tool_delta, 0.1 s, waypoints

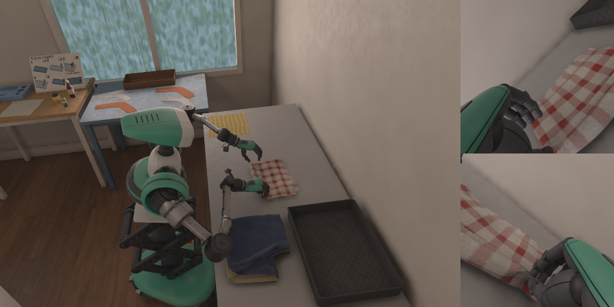R 92 1144 1109, 42 90 11, 88 -43 21, 0, tips 18 46 121, 21 62 126, 4 61 125, -13 55 122, -27 57 109. L 63 1099 1322, 32 95 -3, -94 32 13, 42, tips 15 -18 124, 21 -75 125, 4 -74 125, -12 -73 122, -28 -75 109. Base. Camera 1173, -4 62 78, 100 6 0

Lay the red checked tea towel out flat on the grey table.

R500501500500500500499t501518490i499481493m500494497r500500499l499501500 L503472487494506519501t500500501i500499500m500498500r500496500l500496500 B501500500
